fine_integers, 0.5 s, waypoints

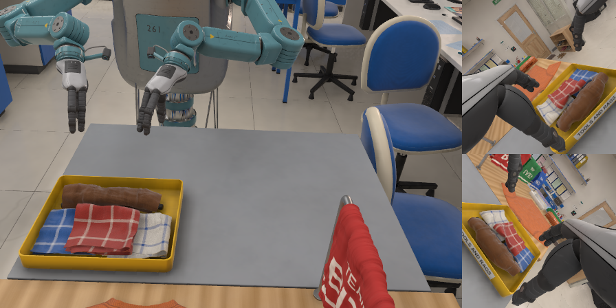R 634 -118 179, 29 -1 -96, 90 35 27, 96, tips 16 -12 123, 22 105 124, 4 106 126. L 626 53 183, 30 -14 -94, -94 16 -32, 96, tips 15 12 123, 21 -105 125, 4 -106 125. Base. Camera 1469 264 685, -83 -3 -56, -6 100 5
63404,-11754,17908,16458,23666,2346,9600,1562,-1184,12286,2152,10536,12395,372,10590,12561,62561,5348,18302,-19009,22764,-4512,9600,1491,1166,12313,2122,-10461,12461,422,-10607,12550,0,0,0

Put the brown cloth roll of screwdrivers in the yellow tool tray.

59291,-12518,20453,16192,23272,2859,9600,1559,-1170,12353,2142,10527,12475,378,10613,12557,58342,6790,20771,-18613,22374,-4983,9600,1498,1209,12354,2122,-10608,12406,428,-10631,12546,-26,3,3
